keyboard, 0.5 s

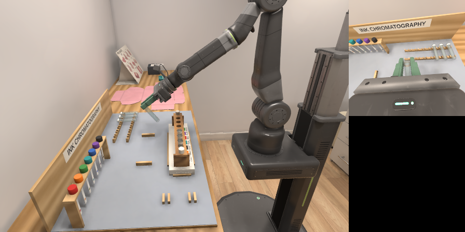R -138 360 811, -79 60 -8, -8 4 100, 18. Base. Camera 539, -1 46 89, 100 3 0

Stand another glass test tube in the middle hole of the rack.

> d74 r30 s40 i1 e3 j20 x18
